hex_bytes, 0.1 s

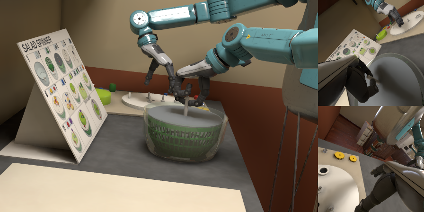R 33 300 1452, 0 100 0, 75 0 -67, 96, tips 15 -10 124, 21 102 125, 4 105 125. L 96 274 1099, -11 99 1, 88 10 -47, 0, tips 19 -35 107, 19 -54 108, 7 -45 63. Base. Camera 402, 3 25 97, 99 -11 0

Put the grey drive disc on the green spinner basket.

7FE7F180D8238148AB000800800800800800800800800800800801811800800800FE77FD8198117F47EB811800800800800800800
